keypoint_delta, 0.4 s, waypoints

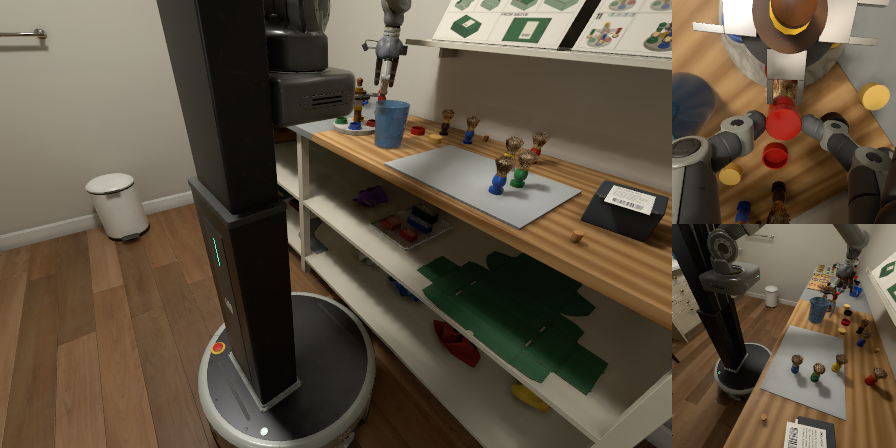R 194 213 1302, -4 100 3, 13 -2 99, 32, tips 0 -29 176, 30 111 168, 0 26 178, -30 108 169. Base. Camera 1226, 2 55 84, 100 -3 0

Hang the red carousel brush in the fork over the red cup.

R482502503502499513498500484t500503499i500497502m500494499r500498501 B500500500
